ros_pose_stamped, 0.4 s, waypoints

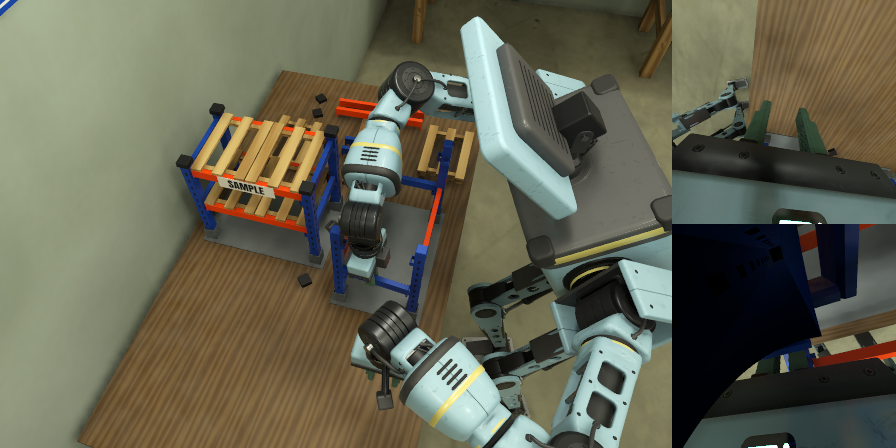R 475 54 170, -10 5 -99, -42 -91 0, 11. L 475 301 233, 0 1 -100, 94 -35 0, 35. Base. Camera 538 626 1198, 1 -58 -82, -100 5 -4
right_pose: {position: {x: 0.4755, y: 0.0538, z: 0.1700}, orientation: {x: -0.975, y: 0.215, z: 0.053, w: 0.011}}
right_gripper: {position: 0.0109}
left_pose: {position: {x: 0.4755, y: 0.3007, z: 0.2326}, orientation: {x: -0.821, y: -0.571, z: -0.002, w: 0.002}}
left_gripper: {position: 0.0346}
base: {forward: 0.0000, left: 0.0000, turn_left: 0.000}

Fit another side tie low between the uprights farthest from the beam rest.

right_pose: {position: {x: 0.4752, y: 0.0454, z: 0.1699}, orientation: {x: -0.979, y: 0.198, z: 0.054, w: 0.012}}
right_gripper: {position: 0.0001}
left_pose: {position: {x: 0.4755, y: 0.3006, z: 0.2326}, orientation: {x: -0.821, y: -0.571, z: -0.002, w: 0.002}}
base: {forward: -0.0001, left: -0.0001, turn_left: 0.000}
